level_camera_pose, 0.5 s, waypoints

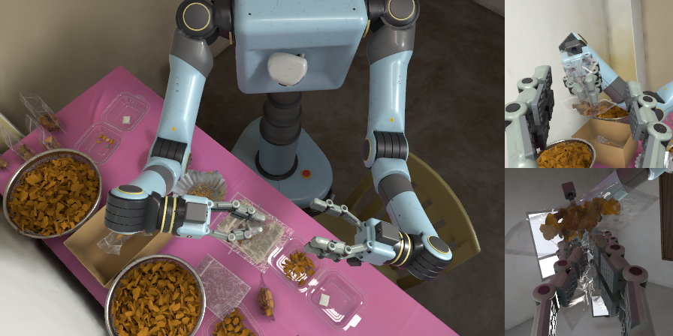R 6 678 211, 95 30 -2, 6 -10 99, 3. L 106 648 204, -94 -29 20, 14 20 97, 66. Camera 1081, 0 90 43, 100 0 0
R501669303595530498506490599003 L526662301406471520514520597066

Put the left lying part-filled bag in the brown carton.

R480683295583551479542467585005 L536665299406471520514520597066
